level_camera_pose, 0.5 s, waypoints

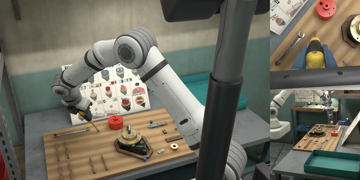R -219 678 983, 22 88 41, 89 -1 -46, 32. Base. Camera 1704, -1 50 87, 100 1 0
R445669496522588541589499454032 B500500500

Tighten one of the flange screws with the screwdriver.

R450650501515595527589499454026
